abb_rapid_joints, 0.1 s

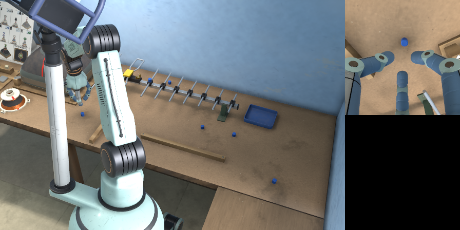R joints -54 22 100 -13 50 28, 289 393 815, 0 0 -100, 84 54 0, 28, tips 0 -22 147, 19 11 147, -19 11 146. Torso joints 110. Base. Camera -751 -471 1915, 68 28 -68, 38 -92 0
MoveAbsJ [-53.5,22.2,100.5,-13.0,50.4,28.4], vmax, fine, tool0;
g_MoveTo 28.3;
Set_thumb [0.0,-22.1,146.8];
Set_index [19.1,11.4,146.9];
Set_middle [-19.3,10.9,146.3];
Set_torso [110.3];
Set_base [0.0,0.0,0.0];

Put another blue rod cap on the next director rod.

MoveAbsJ [-53.3,24.6,101.9,-13.2,46.2,27.1], vmax, fine, tool0;
g_MoveTo 28.9;
Set_thumb [0.0,-22.0,146.8];
Set_index [19.7,11.9,146.9];
Set_middle [-20.1,11.6,146.4];
